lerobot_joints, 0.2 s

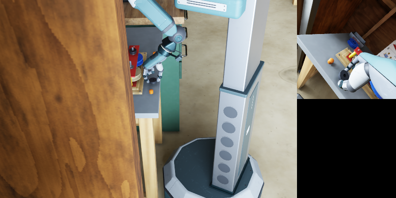R joints -36 94 125 -76 0, 257 162 884, 0 0 -100, 81 59 0, 17, tips 15 25 124, 15 69 125, 7 44 63. Torso joints 966. Base. Camera -409 1299 1847, 40 -66 -63, -87 -48 -6
{"j1.pos": -36.1, "j2.pos": 93.6, "j3.pos": 125.5, "j4.pos": -76.0, "j5.pos": 0.1, "grip.pos": 18, "thumb_x.pos": 15.4, "thumb_y.pos": 24.5, "thumb_z.pos": 124.0, "index_x.pos": 15.3, "index_y.pos": 69.0, "index_z.pos": 125.1, "middle_x.pos": 6.6, "middle_y.pos": 44.4, "middle_z.pos": 63.1, "t1.pos": 966.1, "forward.pos": 0.0, "left.pos": 0.0, "turn_left.pos": 0.0}

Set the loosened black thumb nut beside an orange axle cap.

{"j1.pos": -36.1, "j2.pos": 94.7, "j3.pos": 124.1, "j4.pos": -75.8, "j5.pos": 0.1, "grip.pos": 2, "thumb_x.pos": 16.0, "thumb_y.pos": 36.0, "thumb_z.pos": 121.6, "index_x.pos": 16.8, "index_y.pos": 56.9, "index_z.pos": 122.4, "middle_x.pos": 6.6, "middle_y.pos": 44.5, "middle_z.pos": 63.0, "t1.pos": 966.1, "forward.pos": 0.0, "left.pos": 0.0, "turn_left.pos": 0.0}
